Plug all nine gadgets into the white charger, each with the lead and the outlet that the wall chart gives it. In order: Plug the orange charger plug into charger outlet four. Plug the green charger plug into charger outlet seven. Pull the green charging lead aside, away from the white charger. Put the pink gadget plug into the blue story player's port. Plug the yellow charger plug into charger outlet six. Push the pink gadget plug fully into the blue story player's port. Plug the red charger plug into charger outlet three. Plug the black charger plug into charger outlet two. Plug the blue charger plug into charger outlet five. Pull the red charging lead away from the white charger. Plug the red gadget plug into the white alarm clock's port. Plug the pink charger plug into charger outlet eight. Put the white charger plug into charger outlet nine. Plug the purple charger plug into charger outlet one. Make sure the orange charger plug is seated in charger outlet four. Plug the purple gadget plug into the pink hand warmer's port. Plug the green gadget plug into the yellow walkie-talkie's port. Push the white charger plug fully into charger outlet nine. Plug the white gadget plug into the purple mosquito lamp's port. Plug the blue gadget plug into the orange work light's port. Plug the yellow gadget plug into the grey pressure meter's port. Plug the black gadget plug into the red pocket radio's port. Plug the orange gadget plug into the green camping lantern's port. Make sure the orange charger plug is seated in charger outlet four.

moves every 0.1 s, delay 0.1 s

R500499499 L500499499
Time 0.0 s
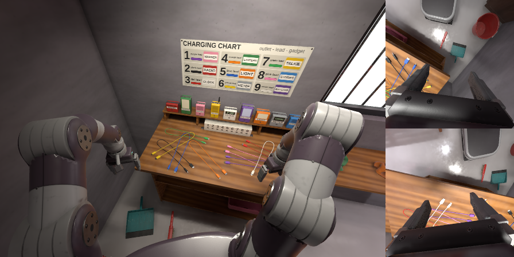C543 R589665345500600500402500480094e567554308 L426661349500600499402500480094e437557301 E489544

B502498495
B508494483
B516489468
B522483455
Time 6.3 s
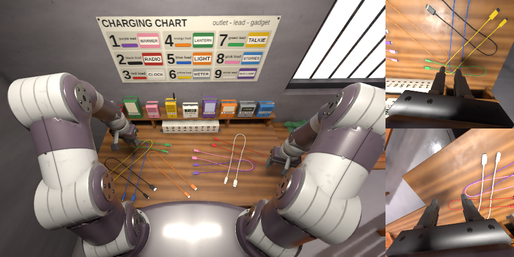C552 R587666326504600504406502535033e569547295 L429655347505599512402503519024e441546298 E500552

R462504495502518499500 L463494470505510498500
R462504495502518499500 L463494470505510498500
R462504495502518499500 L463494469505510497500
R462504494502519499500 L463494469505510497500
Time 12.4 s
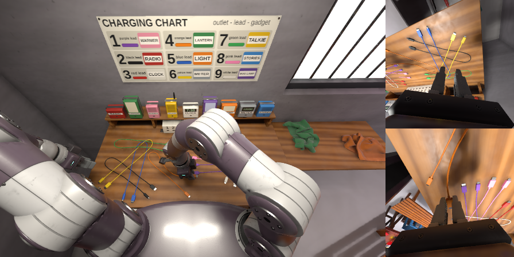C552 R500679324527596497490506599016e512566299 L398650321520595524412507548024e425544281 E500552

R496499526501481500500
R496500526501482500500
R496499526502482500500
R497499525502482500500
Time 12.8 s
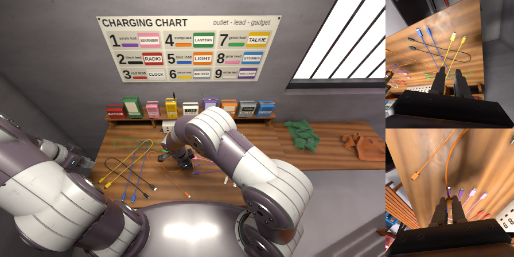C552 R498679335527596506462505592016e511568302 L398650321520595524412507548024e425544281 E500552

R496499526501481501500
R496500526501481501500
R497500525501482500500
R496499526501482500500
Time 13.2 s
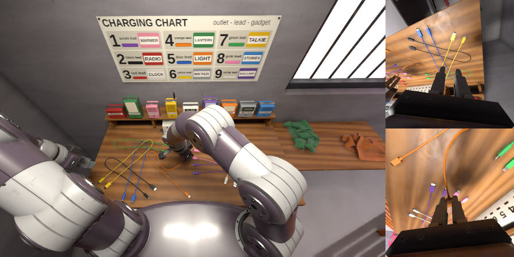C552 R495679347523596514437504578016e511570306 L398650321520595524412507548024e425544281 E500552

R496499526501482501500
R497499526502482501500
R497499525502481501500
R496499525501481501500
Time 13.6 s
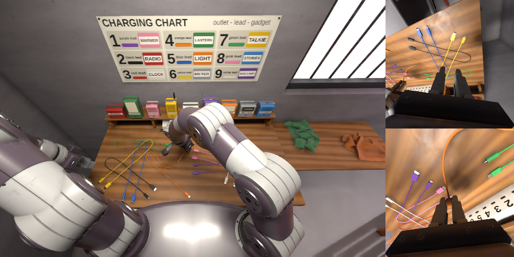C552 R493679359517596521418503557016e512572310 L398650321520595524412507548024e425544281 E500552

R496499525501482501500
R497500525501482501500
R497500525501482501500
R497502523501482501500
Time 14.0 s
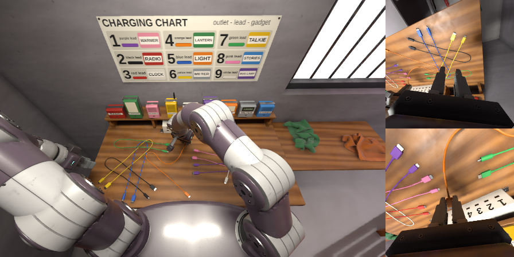C552 R491679371510596526405501531016e514575315 L398650321520595524412507548024e425544281 E500552

R497507519501482501500
R498513515501483501500
R499517512501484501500
R501518512501488501500
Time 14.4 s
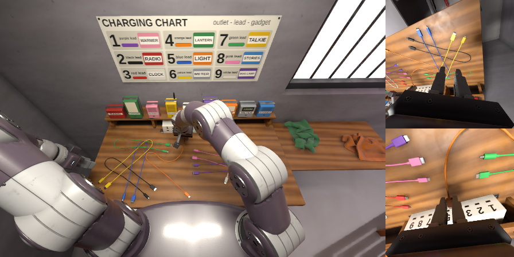C552 R490684378502596528400501505016e515580320 L398650321520595524412507548024e425544281 E500552

R501517513500492501500
R500511511
R501506507
R501502503501500500500
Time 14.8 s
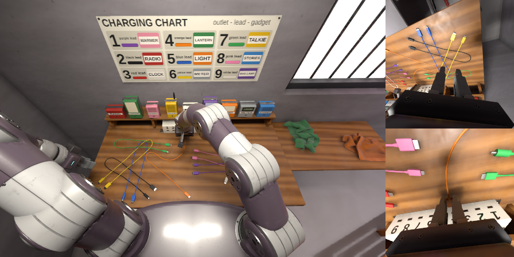C552 R490690383499596528400500498016e515586324 L398650321520595524412507548024e425544281 E500552

hold
hold
hold
hold
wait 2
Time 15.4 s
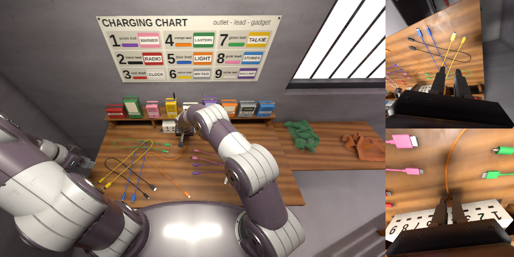C552 R490690384499596528400500498016e515587324 L398650321520595524412507548024e425544281 E500552

R500498499
hold
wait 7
R501500503
R500501507
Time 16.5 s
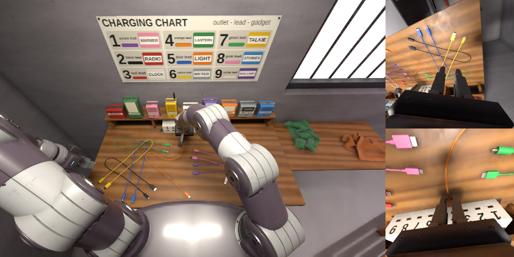C552 R489690384499596528400500498016e515587324 L398650321520595524412507548024e425544281 E500552

R500501510
R500501512500499500500
R500500511
R501499510
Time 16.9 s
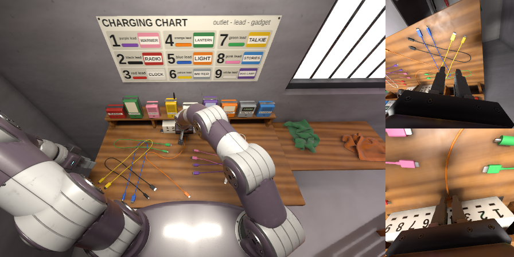C552 R489691389499596527400500497016e515591327 L398650321520595524412507548024e425544281 E500552

R501498509
R501498509
R501498510
R500498512
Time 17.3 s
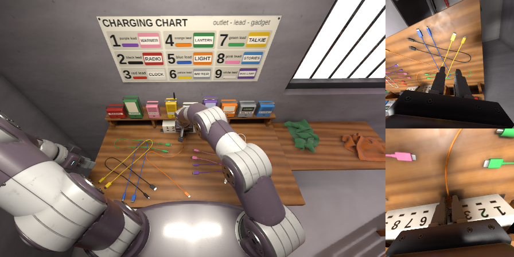C552 R489691392499597526400500496016e515593330 L398650321520595524412506548024e425544282 E500552

hold
hold
hold
hold
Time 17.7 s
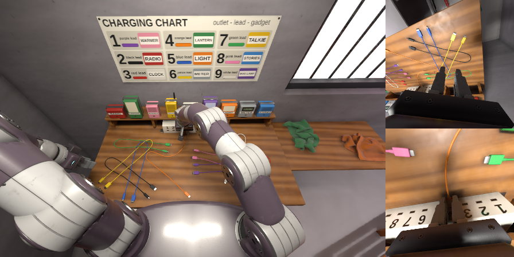C552 R489691393499597526400500497016e515594329 L398650321520595524412507548024e425544282 E500552

R501498502501500501500 L501499500
R501499499
R501499498501500500500
hold
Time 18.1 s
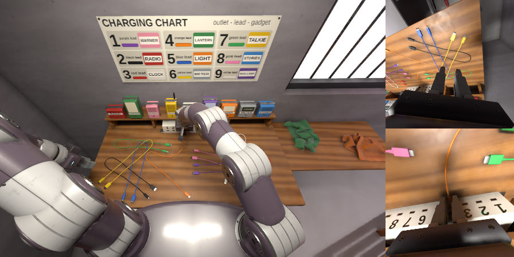C552 R489691392499596526400500497016e515593328 L398650321520595524412507548024e425544281 E500552

hold
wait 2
R501499498500500500510
hold
hold
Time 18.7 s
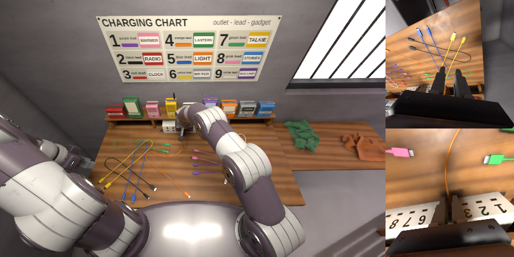C552 R489691392499596526400500497026e515593328 L398650321520595524412507548024e425544281 E500552

hold
hold
hold
R501495497 L507502503500503500505
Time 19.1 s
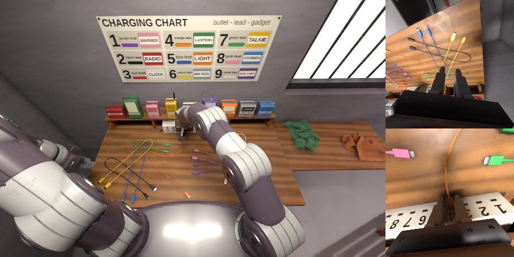C552 R489691392499596526400500497026e515593328 L398650321520595524412507548024e425544281 E500552

R502489493 L514506509500506500509
R506481488500499500500 L522512516500510501500
R511474484500498500500 L530516522500515501500
R522472480500497500500 L535518526501517501500
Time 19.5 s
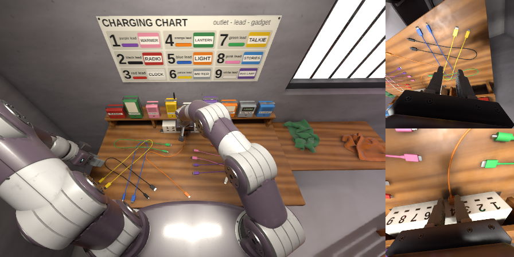C552 R491683387498596527400500495026e517583325 L407655328523595520421507561033e426547287 E500552

R533474477500496501500 L537519527501518501500
R541480475500495501500 L538518528501518501500
R546485474499495500500 L540517529501518501500
R547487473499494500500 L539516529502518501500
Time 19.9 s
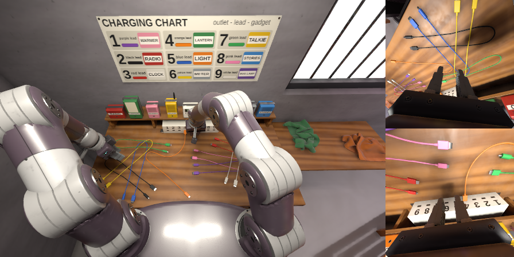C552 R508674377495596527401498488026e528568318 L423664341526596513441505581033e430552300 E500552

R547487472499494500500 L539515530502518501500
R548488472500495500500 L540514530502518501500
R548488472500495501500 L540514530502518501500
R548488472499495501500 L539514529502518501500
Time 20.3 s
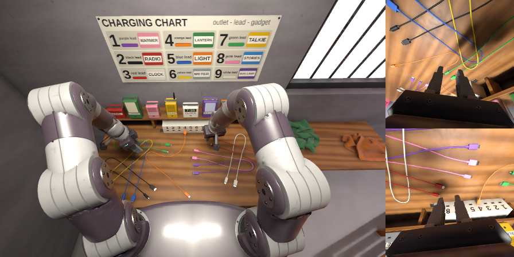C552 R528669366491596528402497479026e541557310 L440671355527596506466503594033e437560312 E500552

R548488472499495500500 L539514529502518500500
R548488472500495500500 L539515529502518500500
R548488472500495500500 L536517528502518501500
R548489471499494500500 L530522523502518500500
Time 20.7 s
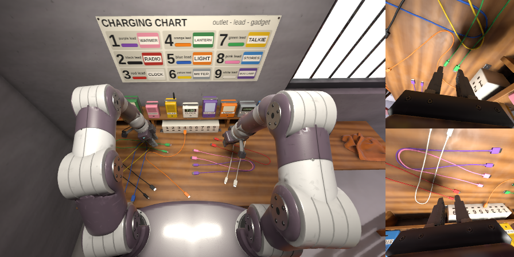C552 R549664354488595528404496472026e552553297 L456678368526596500493502600033e446570324 E500552

R547489472499494500500e520492480 L523526518502516500500
R546489473499495500500 L514523511502512500500
R546489473499495500500 L506516505502507500500
R546488471500495500500 L502508501502503500500
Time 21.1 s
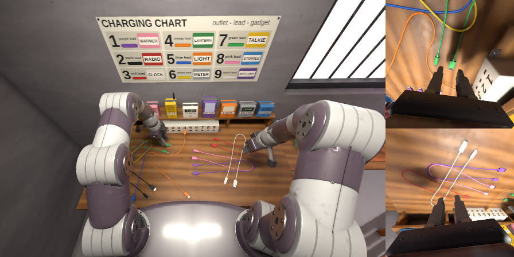C552 R569659343484595526407495463026e560551287 L462689373526597496512501599033e450581330 E500552

R547488471500495500500 L500502500
R547488472499495500500 L500500499
R546489473499495500500
R545489474499495500500
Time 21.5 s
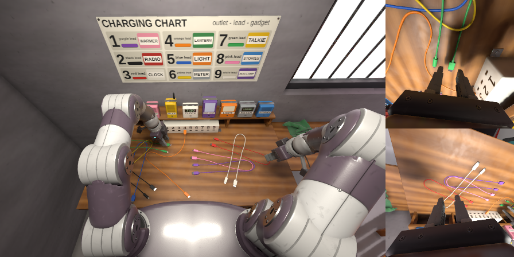C552 R590654331481595526410494456026e568550281 L463690373526597497513500599033e450581331 E500552

R542489475499495500500
R532491480499496499500
R520494487499498499500
R510497493
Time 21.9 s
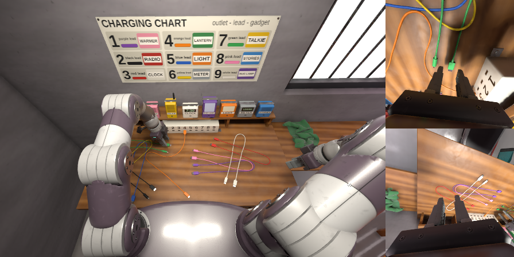C552 R604650323479595524413493451026e573550279 L463690373526597497513500599033e450581331 E500552

hold
hold
hold
hold
R500499499500499500500
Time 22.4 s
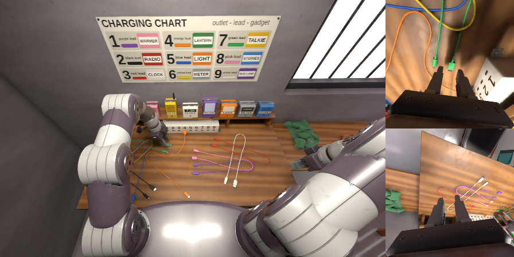C552 R605650323479595524413493451026e574550279 L463690373526597497513500599033e450581331 E500552

Re506491504 L498499499
R499499499
hold
hold
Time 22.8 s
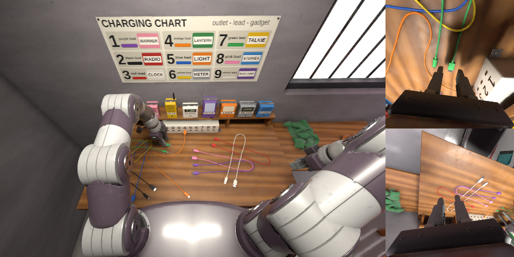C552 R605650323479595523414493450026e575549280 L462690373526597497513500599033e450581331 E500552

L499503500
L499507501500501499496
L500512501
L500515502500501500500
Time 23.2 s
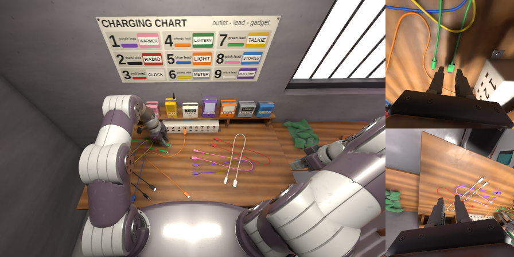C552 R605650323479595523414493450026e575549280 L462693374526596496514500599029e450585332 E500552

L500514501
L500511500
L500508499
L500505499
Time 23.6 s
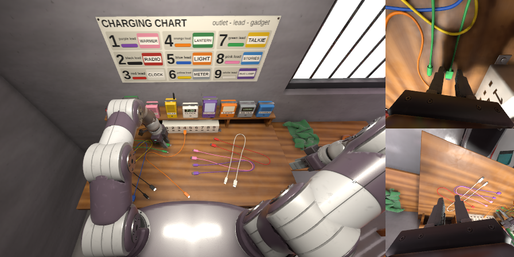C552 R605650323479595523414493450026e575549280 L462698375526596496515500599029e450589334 E500552

hold
L499504499500500500471
hold
L500504500
